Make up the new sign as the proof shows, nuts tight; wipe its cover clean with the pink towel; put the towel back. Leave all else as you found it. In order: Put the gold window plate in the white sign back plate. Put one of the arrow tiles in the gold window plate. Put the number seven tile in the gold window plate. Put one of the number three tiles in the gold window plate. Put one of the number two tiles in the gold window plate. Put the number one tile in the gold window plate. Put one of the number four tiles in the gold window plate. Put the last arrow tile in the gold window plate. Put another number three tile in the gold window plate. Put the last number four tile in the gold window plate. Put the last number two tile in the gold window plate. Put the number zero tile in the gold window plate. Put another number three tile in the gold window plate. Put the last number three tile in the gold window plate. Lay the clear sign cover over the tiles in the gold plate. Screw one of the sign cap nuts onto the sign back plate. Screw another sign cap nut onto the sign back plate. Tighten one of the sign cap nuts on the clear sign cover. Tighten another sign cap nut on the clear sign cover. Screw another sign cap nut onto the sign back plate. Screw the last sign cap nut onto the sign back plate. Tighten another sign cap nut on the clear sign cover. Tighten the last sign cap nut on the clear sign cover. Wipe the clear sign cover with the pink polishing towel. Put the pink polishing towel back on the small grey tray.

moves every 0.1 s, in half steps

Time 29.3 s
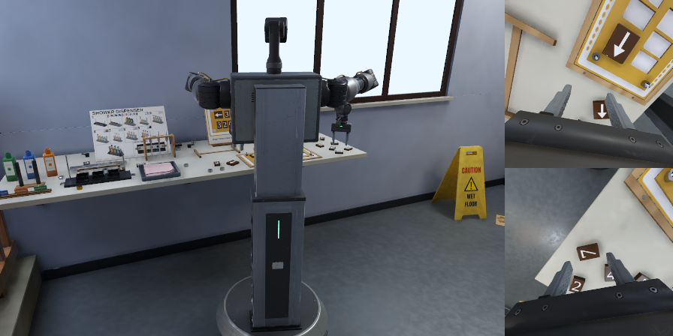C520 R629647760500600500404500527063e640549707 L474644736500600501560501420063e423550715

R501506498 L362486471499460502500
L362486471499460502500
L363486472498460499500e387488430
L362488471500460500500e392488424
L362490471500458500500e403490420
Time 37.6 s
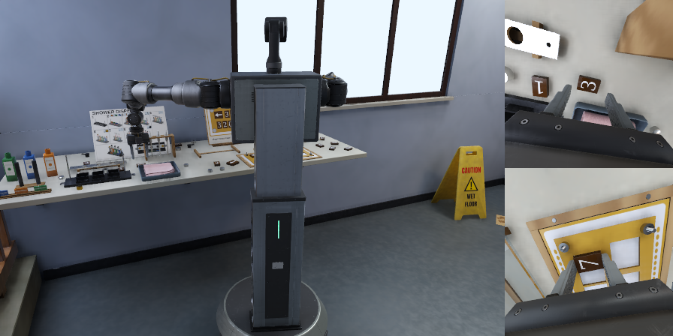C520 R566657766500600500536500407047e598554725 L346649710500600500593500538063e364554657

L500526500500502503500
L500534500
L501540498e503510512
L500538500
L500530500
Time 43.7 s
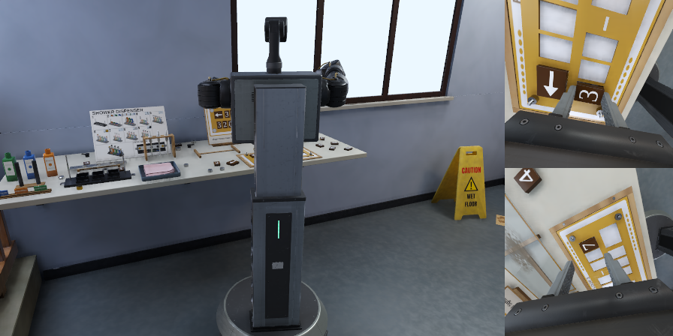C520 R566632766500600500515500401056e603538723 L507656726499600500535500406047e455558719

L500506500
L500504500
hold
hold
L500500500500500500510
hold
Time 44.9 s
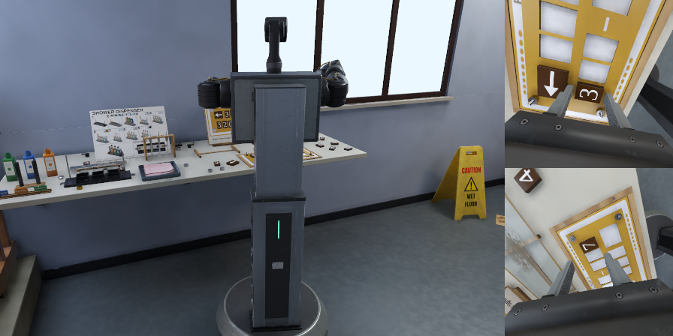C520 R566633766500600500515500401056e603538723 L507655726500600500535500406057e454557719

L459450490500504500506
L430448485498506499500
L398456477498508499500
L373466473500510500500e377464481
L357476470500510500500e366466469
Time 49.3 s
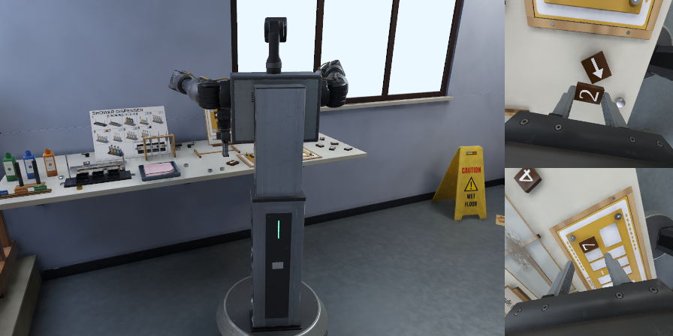C520 R566632766500600500515500401056e603538723 L463646716500600499523500403047e411548709

L633486532500492500500e628492548
L636494532500490500500e631500541
L633498532500490500500
L634504531501492498500
L628510528501492498500
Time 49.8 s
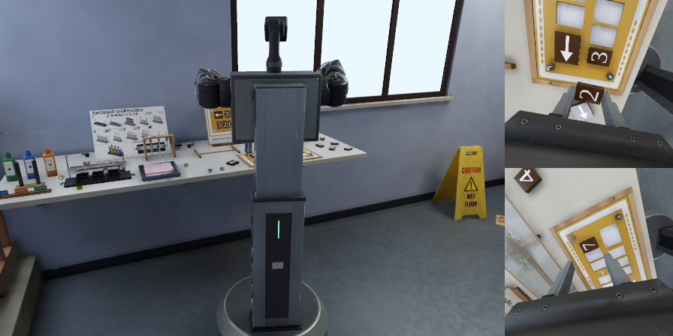C520 R566632766500600500515500401056e603538723 L495644724499600499530499405047e442548719

L615518526501492498500
L597526523
L566532517501496498500
L538534510
L515528504
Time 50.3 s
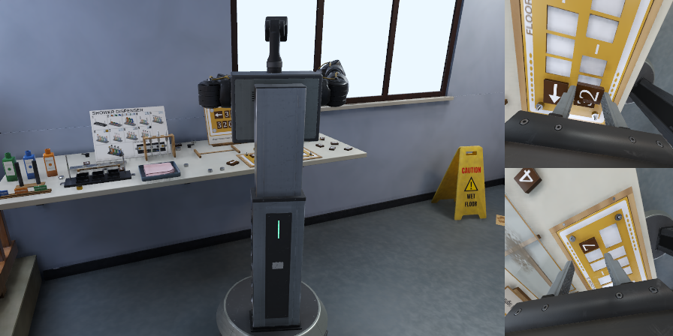C520 R567633766500600500515500401056e603538723 L515649729500600499534499406047e462554719

L504520501
L499510502
hold
hold
hold
L498502499500498500500
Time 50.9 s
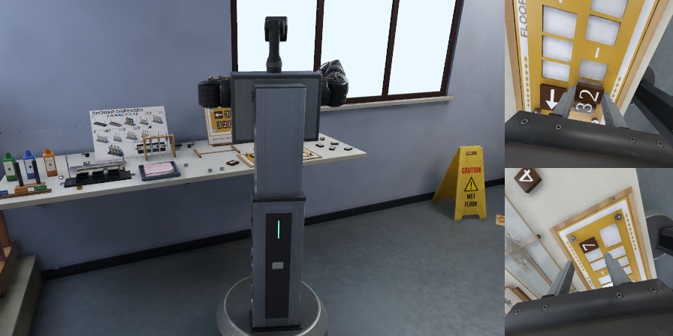C520 R566632766500600500515500401056e603538723 L516653729500600500534499406047e463557719

L498504499e504494501
L498508499e504500501
L499512502
L499514502500498500500
L499516502
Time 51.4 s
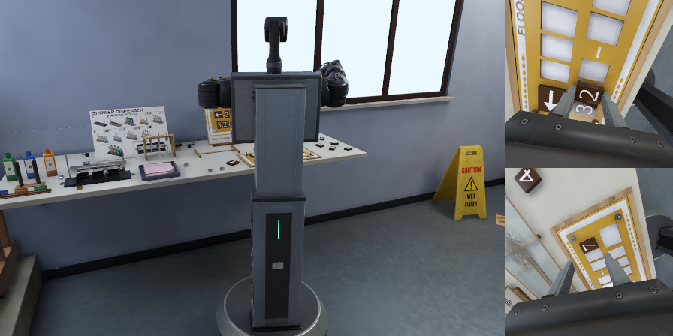C520 R567632766500600500515500401056e603538723 L516655729500600500535499406047e463557719

L500512500
L500508500
hold
hold
L500502500500500500510
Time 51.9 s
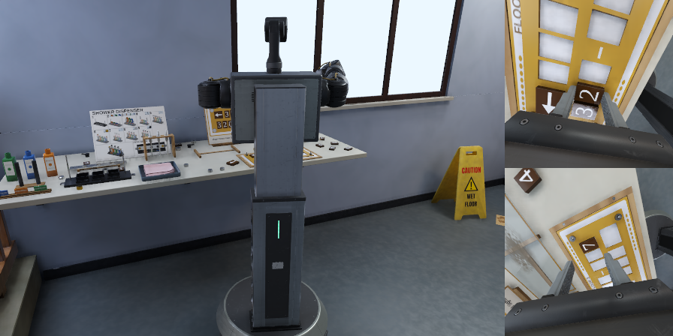C520 R566632766500600500515500401056e603538723 L516657729500600500536500407047e463559719

hold
hold
hold
L501498498
L501490498
L498482499
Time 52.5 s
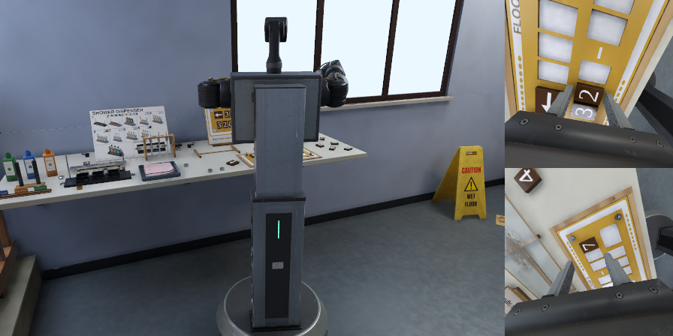C520 R566632766500600500515500401056e603538723 L516657729500600500536500407057e463559719

L491468498500502500500
L478460495500506500490
L451456491500512500500
L420458485500518500500
L389468478499524502500e396460499
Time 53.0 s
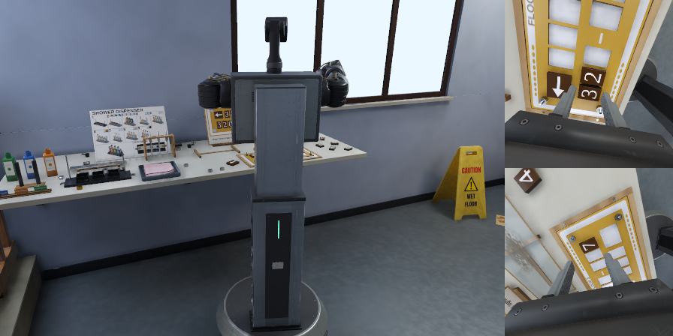C520 R567633766500600500515500401056e603538723 L510649728500600500531500405047e454552719

L369476475499528502500e377464491
L358484473499530502500e371470482
L356486472500532500500e362472471
L356486472500532500500
L357488470497532500500
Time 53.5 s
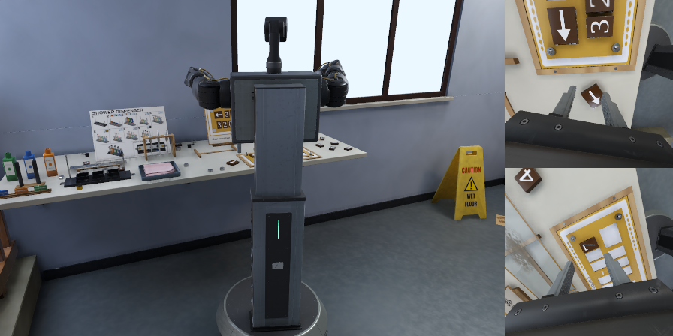C520 R566632766500600500515500401056e603538723 L476644721500600500505500400047e423544714

L356488472499532502500
L356490472499532502500
L356490472500532500500e376484418
L356490472500532500500e383484409
L356492472500532500500
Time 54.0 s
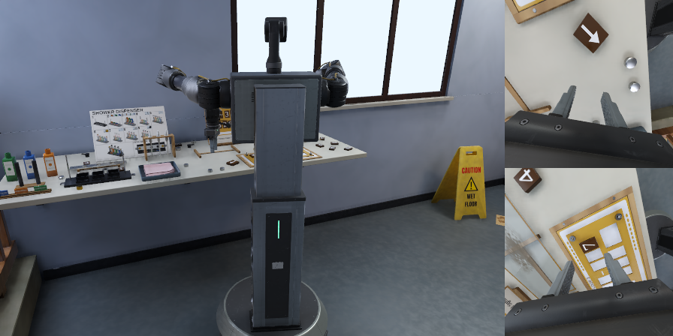C520 R566633766500600500515500401056e603538723 L442641715500600500479500402047e393541697

L356492472499532502500
L355494473499532502500e402516386
L358496473499532502500
L356498472500532500500
L356498472502532501500
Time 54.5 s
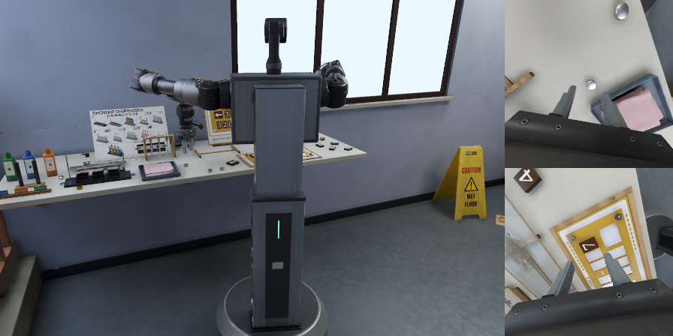C520 R566632766500600500515500401056e603539723 L408640708500600499455500411047e370544669

L356500472502532501500
L356500472500534503500
L359502474499534502500e473510422
L358502473499532502500e482508437
L356504475499532502500
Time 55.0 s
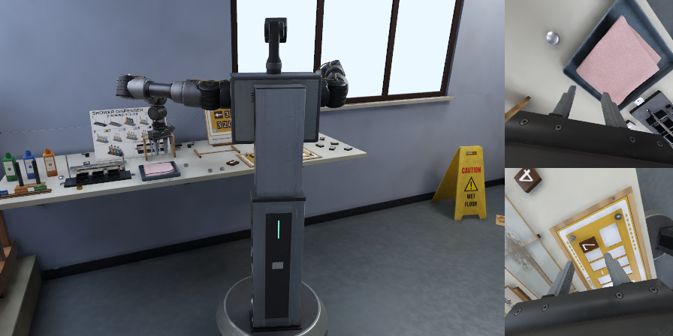C520 R566632766500600500515500401056e603538723 L374640701500600500433500426047e361547647

L355504473502532501500
R500500500 L355504473502534501500
L356506475500532503500
L364510475500530503500
L375514480500528503500
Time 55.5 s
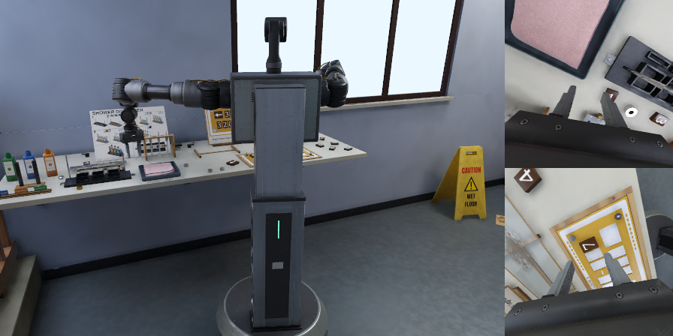C520 R566632766500600500515500401056e603538723 L340642694501600500416500445047e360550642

L402518485500524503500e507514533
L431522491500518503500e508520532
L463522496
L484518500
L498510503
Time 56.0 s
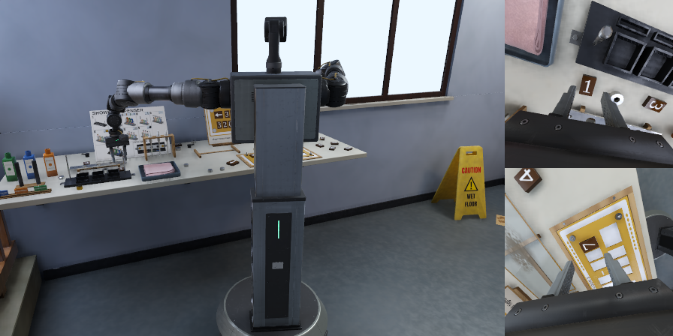C520 R566632766500600500515500401056e603538723 L325646692500600500410500456047e361553648

L502504501
hold
hold
hold
L500506503
L499514504
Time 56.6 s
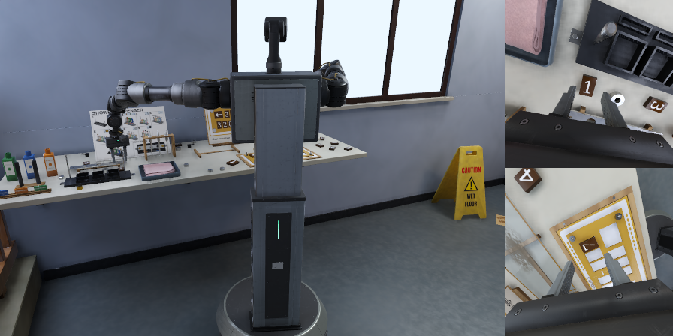C520 R566632766500600500515500401056e603538723 L325647692499600500410500456047e361553648

L499528507
L498538506
L501544506
L500542503
L502530501
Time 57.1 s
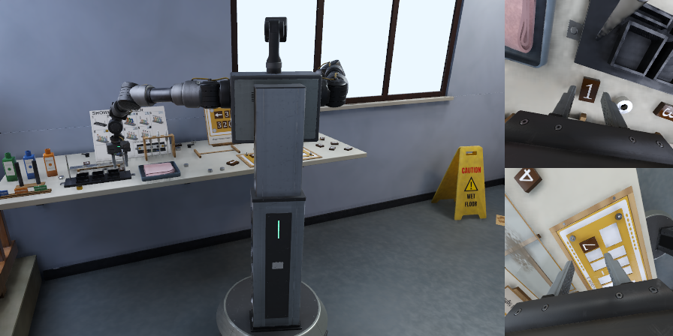C520 R566632766500600500515500401056e603538723 L325656693500600500410500456047e363557652

L500520500
hold
hold
hold
L500500500500500500474
hold
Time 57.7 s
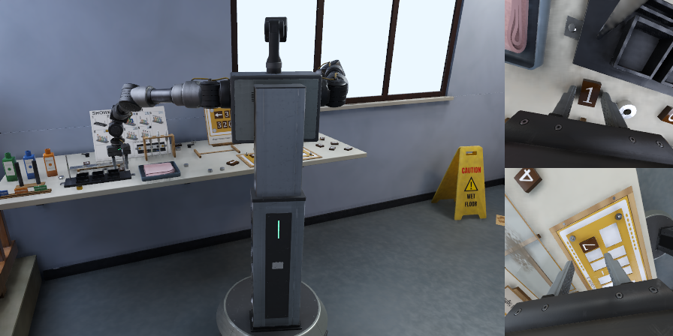C520 R566632766500600500515500401056e603538723 L325658693500600500410500456046e363559653

hold
hold
hold
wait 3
R500500500500506500500 L500492500
R500500500500514500500 L500480500
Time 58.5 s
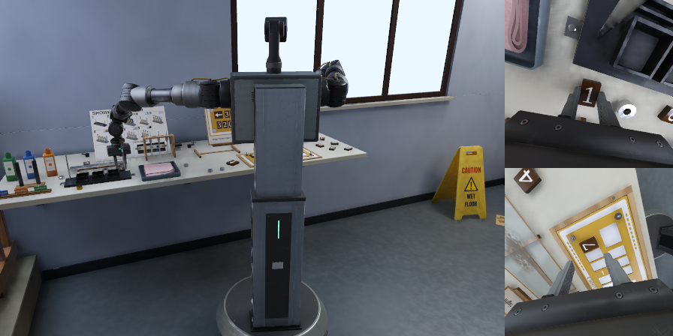C520 R566632766500600500513500401056e603538723 L325658693499600500410500456031e363559653

R500500500500522500500 L506464502500502500500
R501498498500526500500 L516450503500506500500
R501498498500526500500 L542440508500514500500
R503498500500522500500 L570438512498524499500
R500500500502514501500 L600442519498534499500
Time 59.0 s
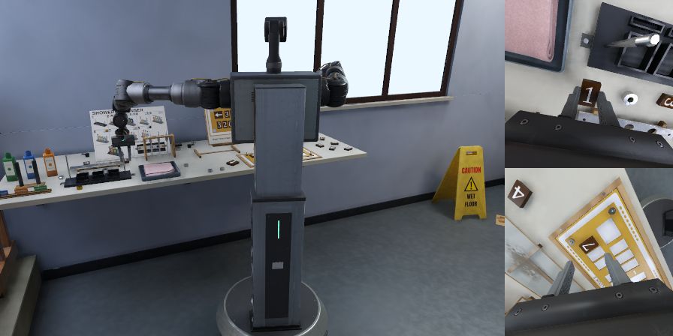C520 R566632766501600500495500400056e603540723 L332647695499600500407499464031e361553646

L621450525500544497500
L637456528500548497500
L643462530498550499500
L646468529498552499500
L646472529498552499500
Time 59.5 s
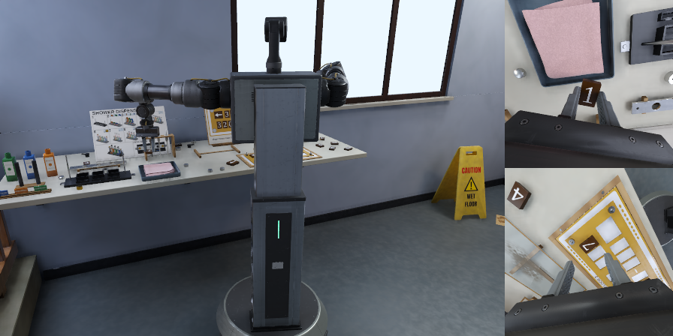C520 R566632766500600500493500400056e604540723 L365636702499600500400499505031e360550644

L646478529500552497500e516478554
L644484528500550497500
L635488526498546499500
L621492522498542499500e528478574
L589496517498532499500e527474562
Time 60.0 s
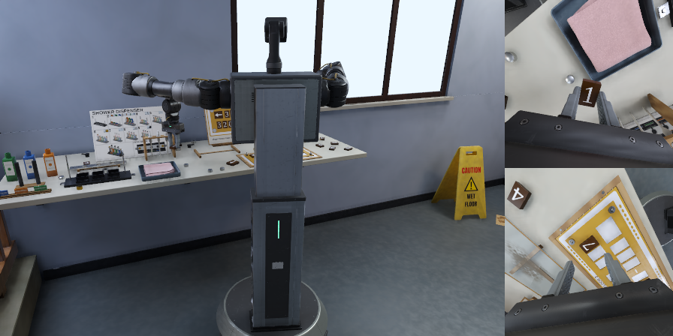C520 R566632766500600500493500400056e604540723 L396633708499600500409499542031e365545659

L558498511500520497500e518480538
L529498505500510497500
hold
hold
hold
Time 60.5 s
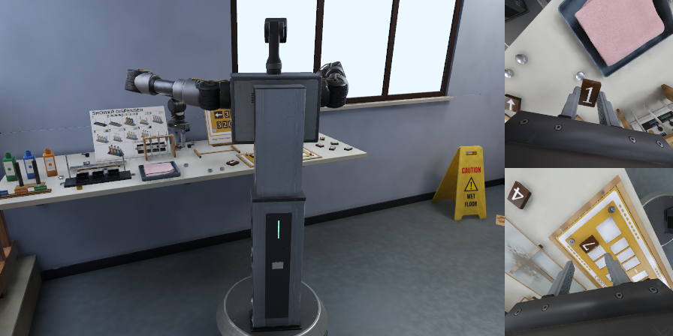C520 R566632766500600500493500400056e604540723 L401632709500600500412500548031e368542664

hold
B500500498
B500500491
B500500481
L503500500 B500500470
R506500499 L504500501 B500500461
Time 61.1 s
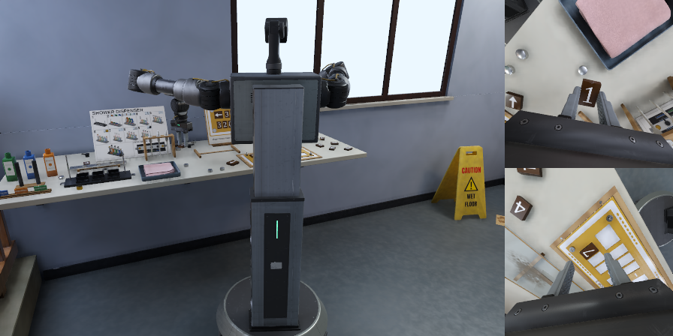C520 R573632764500600500488500401056e609540719 L406632715501600500415500552031e370543671

B500500452
R506500499 L503498502 B500500443
B500500436
B500500430
B500500424
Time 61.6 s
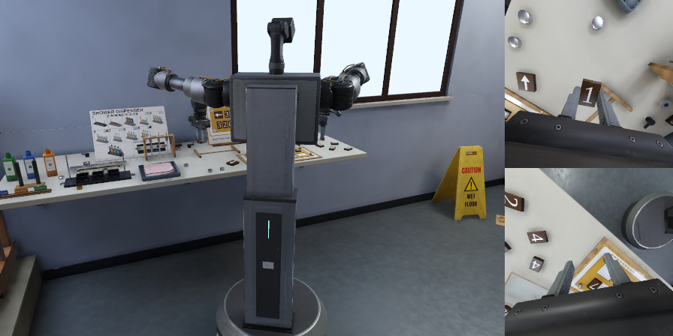C520 R604632749500600500468500405056e630540698 L430632736500600500427500568031e386543701

R501500498 L503500500 B500500420
B500500417
B500500415
R501500498 B500500414
B500500415
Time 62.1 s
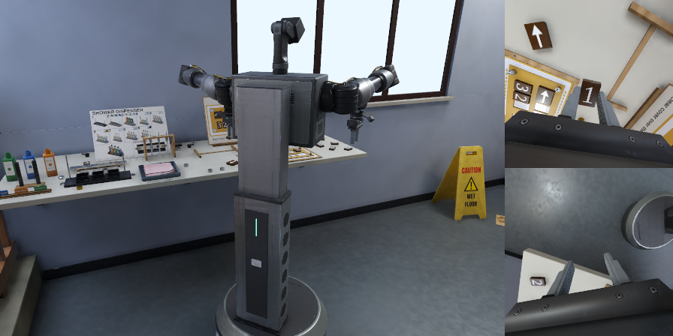C520 R641632718500600500441500419056e651540661 L472633757500600500450500587031e419543736

B500500418
R498498499 B500500420
B500500426
B500500430
B500500437
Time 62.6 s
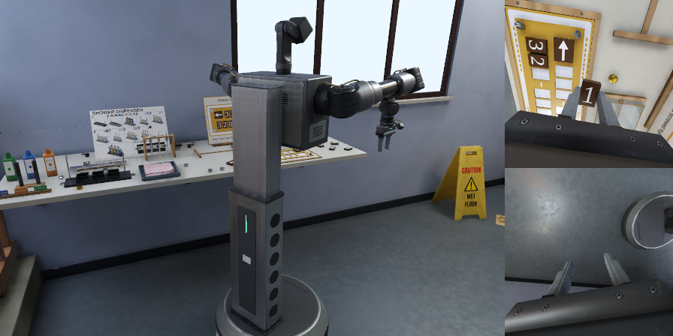C520 R666632680500600500422500438056e660540623 L513633764500600500476500597031e457543759

B500500444
R499500502 L497498500 B500500453
B500500463
B500500472
R498498503 L497500500 B500500483
